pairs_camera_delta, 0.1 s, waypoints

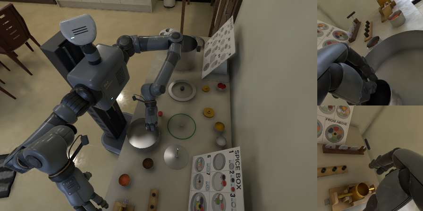R -213 288 529, 5 54 84, 56 68 -47, 96, tips 17 -13 122, 29 106 123, 6 107 125, -18 107 121. L -45 128 907, 6 69 72, -10 -71 70, 0, tips 17 -45 120, 24 -57 124, 6 -55 122, -14 -43 56. Base. Camera 898, -5 -54 -84

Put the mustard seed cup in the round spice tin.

R: position x=+0 y=+0 z=+0 rotation rx=+0.0 ry=-0.5 rz=-0.8 thumb thumb_x=+0 thumb_y=+0 thumb_z=+0 | L: position x=+1 y=+9 z=+16 rotation rx=+1.2 ry=-0.1 rz=-0.1 thumb thumb_x=+4 thumb_y=-26 thumb_z=-14 index index_x=-2 index_y=+18 index_z=-9 middle middle_x=+0 middle_y=+14 middle_z=-8 ring ring_x=+0 ring_y=+0 ring_z=+0 | base forward=+0 left=+0 turn_left=+0.0
